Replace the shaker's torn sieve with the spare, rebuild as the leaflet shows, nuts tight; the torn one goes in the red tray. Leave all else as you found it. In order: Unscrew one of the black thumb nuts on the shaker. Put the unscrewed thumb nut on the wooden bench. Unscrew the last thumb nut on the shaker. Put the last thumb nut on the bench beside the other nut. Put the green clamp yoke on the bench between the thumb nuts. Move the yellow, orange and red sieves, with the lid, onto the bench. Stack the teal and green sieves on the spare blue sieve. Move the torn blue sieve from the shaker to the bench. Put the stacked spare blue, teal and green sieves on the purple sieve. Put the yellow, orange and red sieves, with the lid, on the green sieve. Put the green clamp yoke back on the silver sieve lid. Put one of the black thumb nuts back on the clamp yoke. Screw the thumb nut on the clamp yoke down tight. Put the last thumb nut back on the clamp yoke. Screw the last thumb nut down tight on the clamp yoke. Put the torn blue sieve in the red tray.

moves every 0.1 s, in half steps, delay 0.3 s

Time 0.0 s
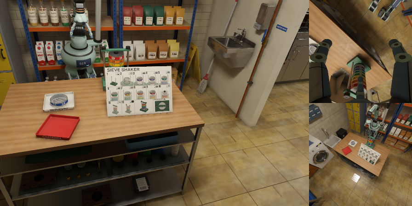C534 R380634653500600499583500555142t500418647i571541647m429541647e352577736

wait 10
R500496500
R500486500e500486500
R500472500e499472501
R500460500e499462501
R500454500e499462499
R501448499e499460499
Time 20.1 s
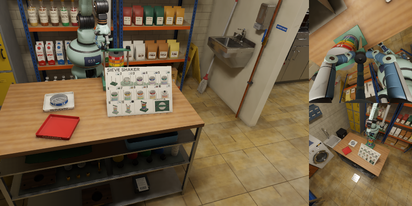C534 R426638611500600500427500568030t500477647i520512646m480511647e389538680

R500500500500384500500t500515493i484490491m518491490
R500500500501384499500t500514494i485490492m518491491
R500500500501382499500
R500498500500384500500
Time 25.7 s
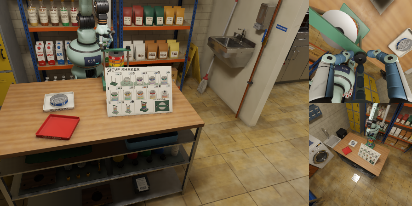C534 R426637611500600500406500465038t500473647i523513646m476514647e389538680

R500500500500606500500
R500500500500568500500
hold
hold
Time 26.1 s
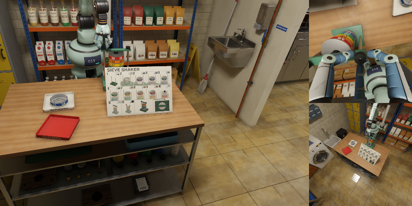C534 R426637611500600500414500551038t500473647i523513646m476514647e389538680

hold
Rt500505500i496498500m505497500
R500500500500496500500
R500500500500490500500t500505500i496498500m505497500
R500500500500480500500t500505500i496498500m505497500
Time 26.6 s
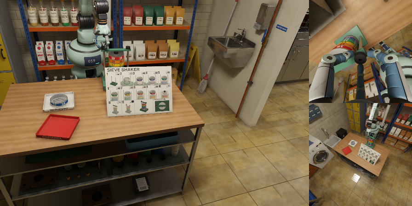C534 R426637611500600500433500574038t500473647i523513646m476514647e389538680

R500500500500444500500t500501499i496498500m501500499
R500500500500406500500t500502499i499499500m503499499
R500500500500388500500t500507497i494495497m509496496
R500500500501382499500t500512495i488491493m516492493
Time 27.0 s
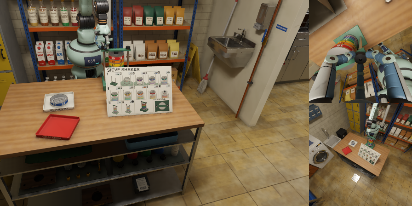C534 R426637611500600500427500568029t500478647i520512647m480511647e389538680

R500500500501382499500t500514494i485489491m518491491
R500498500500384500500
R500498500500382500500
R500498500501382499500
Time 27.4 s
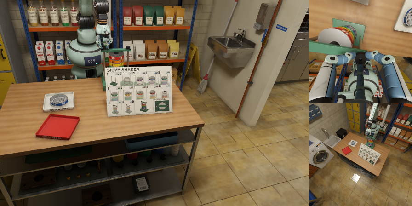C534 R426637611500600500400500496026t500479646i518511646m481510647e389538680

R500498500501384499500
R500498500500386500500
R500498500500386500500
R500498500501384499500
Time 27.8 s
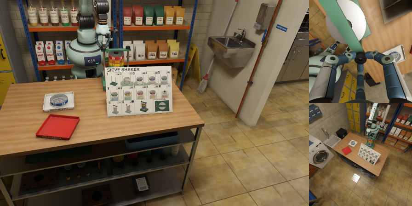C534 R426637611500600500441500419025t500479646i518511646m482510647e389538680

R500498500501386499500
R500498500501386499500
R500498500501382499500
R500498500500382500500
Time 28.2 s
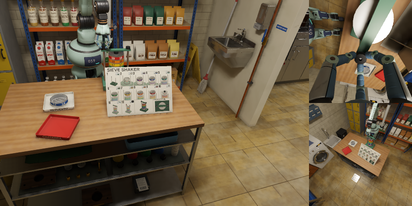C534 R426637611500600500525500403025t500479646i518511646m482510647e389538680

R500498500500382500500
R500498500501384499500
R500498500501386499500
R500498500500386500500
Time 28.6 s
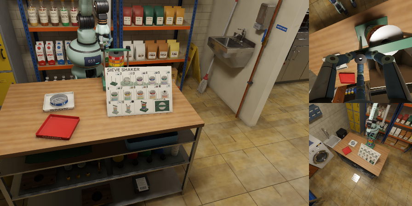C534 R426637611500600500591500458025t500479646i518511646m482510646e389538680

R500498500500384500500
R500498500501384499500
R500498500501382499500
R500498500499384499500
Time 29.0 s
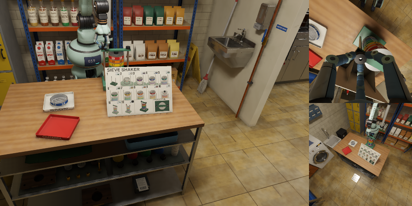C534 R426637611500600500590500543025t500479646i518511646m482510646e389538680

R500498500499384499500
R500498500500392500500
R500498500500434500500
R500498500500476500500
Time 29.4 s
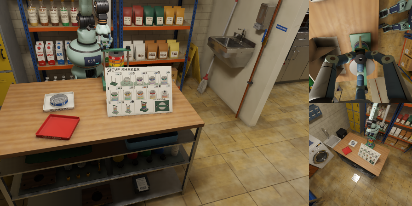C534 R426637611500600500524500597025t500479646i518511646m482510646e389538680

Rt500511495i487491493m513491493
Rt500509497i490493495m511493495
hold
hold
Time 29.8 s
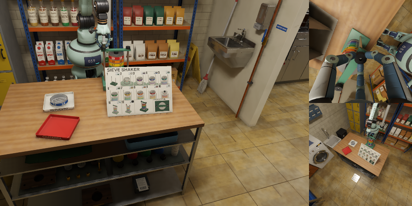C534 R426637611500600500472500596025t500479646i518511646m482510646e389538680

hold
R499498501
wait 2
R500498500500502500500t500507497i492495496m508495496
R500498500500504500500t500503499i497498499m503498499
R500498500500508500500t500499500i501501500m499500500
R500498500500518500500t500497500i503502500m497501500
R500498500501556501500t500495500i504502500m496502500
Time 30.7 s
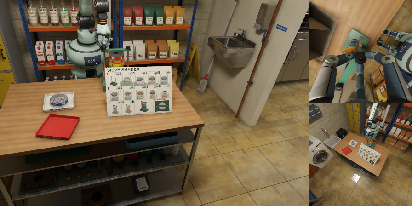C534 R426637611500600500473500596026t500479647i519511646m482510647e389538680

R500500500501596501500t500494500i505503500m495503500
R500502500500614500500t500496500i502502500m497502500
R500500500500618500500i501501500
R500498500499614501500
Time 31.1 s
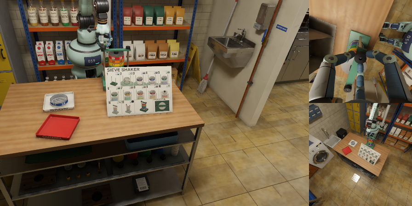C534 R426637611500600500504500600034t500475647i522512647m478512647e389538680

R500500500499616501500t500501500
R500500500500614500500
R500500500500616500500
R500500500500616500500
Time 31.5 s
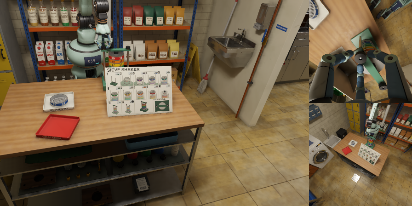C534 R426637611500600500580500560039t500472647i524514647m476513647e389538680

R500500500500614500500
R499500499501616501500
R500500500501616501500
R500500500500616500500
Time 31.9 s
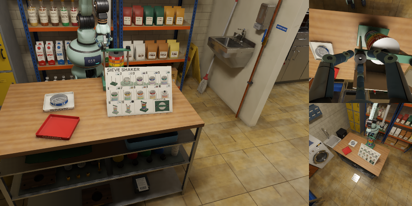C534 R426637611500600500597500476039t500473647i524514647m476513647e389538680

R500500500499616501500
R500500500499614501500
R500500500500616500500
R500500500500614500500
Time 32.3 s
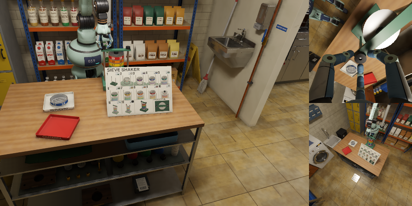C534 R426637611500600500543500410039t500473647i524514647m476513647e389538680

R500500500499616501500
R500500500499614501500
R500500500500616500500
R500500500500612500500
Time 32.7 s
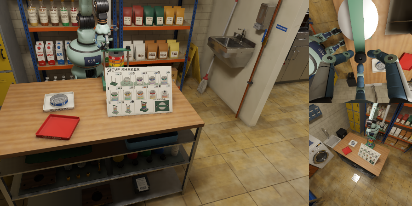C534 R426637611500600500457500410039t500473647i524514647m476513647e389538680

R500500500499616501500
R500500500499618501500
R500500500500614500500
R500500500500614500500
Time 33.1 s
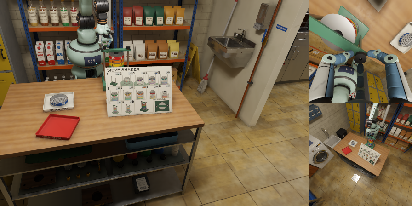C534 R426637611500600500403500477039t500473647i524514647m476513647e389538680

R500500500499608501500
R500500500499564501500
R500500500500524500500
hold
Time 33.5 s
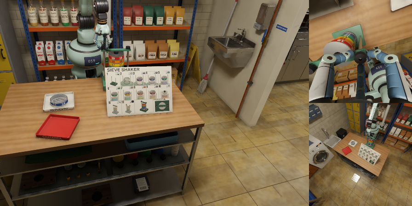C534 R426637611500600500420500560039t500473647i524514647m476513647e389538680

hold
hold
hold
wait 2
R500502500
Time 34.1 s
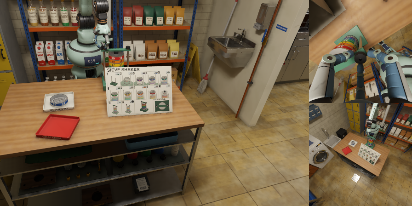C534 R426637611500600500433500574039t500473647i524514647m476513647e389538680

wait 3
R500500500500498500500t500506500i496497500m505497500
R500500500500494500500
R500500500500490500500t500506500i496497500m505497500
R500500500500482500500t500506500i495498500m505497500
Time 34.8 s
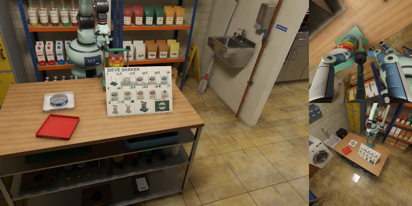C534 R426637611500600500433500574038t500473647i524514647m476513647e389538680

R499500501500444500500t500501499i495498500m501500499
R499500501500404500500t500503498i498499499m503499498
R499500501500388500500t500508496i493495496m510496495
R501500501501384499500t500514494i488492493m516492493
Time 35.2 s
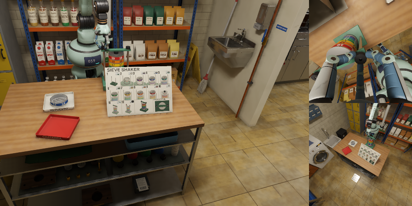C534 R426637611500600500423500564028t500479648i519511647m480511648e389538680

R500498500501384499500t500516493i484490491m519490491
R499498501500386500500m517490491
R500498500500386500500
R500498500501386499500
